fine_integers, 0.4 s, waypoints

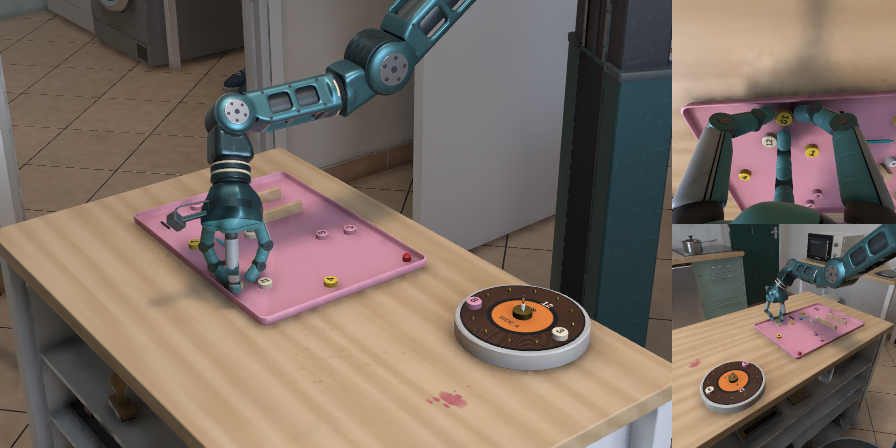R 584 244 22, 0 0 -100, -16 -99 0, 27, tips 0 -21 152, 19 11 152, -19 11 152. Base. Camera 684 1746 860, -15 -88 -45, -98 18 -2
58449,24446,2167,-31305,2465,5,2742,0,-2122,15230,1943,1122,15240,-1938,1119,15238,0,0,0

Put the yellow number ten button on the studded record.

58419,24414,1097,-31308,2455,-13,1520,0,-1518,15228,1428,855,15231,-1324,795,15214,-3,0,2
